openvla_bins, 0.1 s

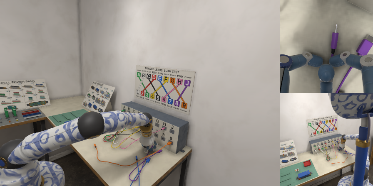R 50 360 894, 8 88 48, 64 32 -70, 18, tips 0 -15 132, 13 7 132, 18 -10 95. Base. Camera 561, 6 -97 -24

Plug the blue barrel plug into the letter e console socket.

128 128 128 128 128 128 32 128 128 128 128 128 128 128 128 128 128 128 128
